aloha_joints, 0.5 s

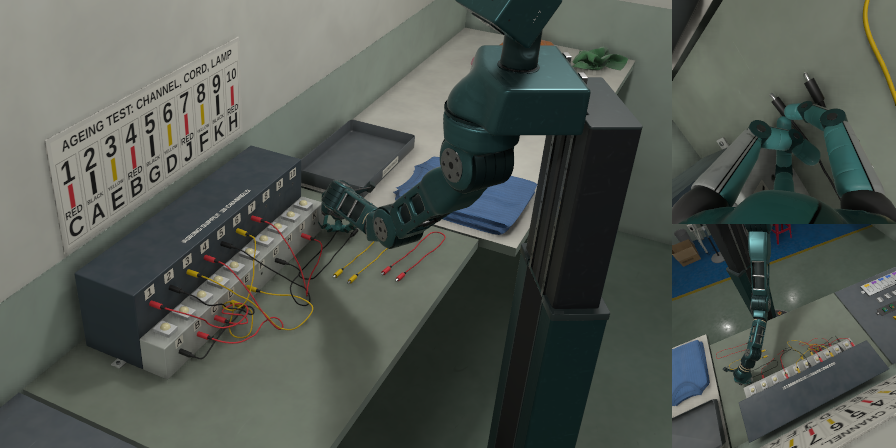R joints 64 34 48 126 35 64, 273 -588 799, -4 -41 -91, 9 91 -41, 17, tips 0 29 104, 9 5 150, -9 5 149. Torso joints 676. Base. Camera 423 1309 2009, -6 -84 -53, -100 6 3
[1.121, 0.601, 0.840, 2.191, 0.610, 1.113, 0.11, 0.000, 0.029, 0.104, 0.009, 0.005, 0.150, -0.009, 0.005, 0.149, 0.676, 0.000, 0.000, 0.000]

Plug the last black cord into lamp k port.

[1.159, 0.489, 1.213, 2.394, 0.692, 0.819, 0.01, 0.000, 0.029, 0.105, -0.006, -0.003, 0.140, 0.005, -0.003, 0.140, 0.676, 0.000, 0.000, 0.000]
